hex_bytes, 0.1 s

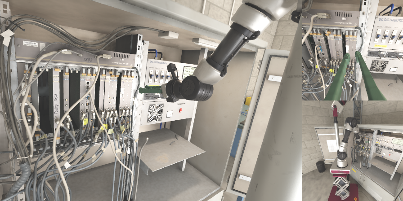R -10 122 679, -60 22 77, 73 -25 63, 17. Camera 1402, 3 24 97, 99 -12 0

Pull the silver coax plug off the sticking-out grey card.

7EB6D880081F820780CAE
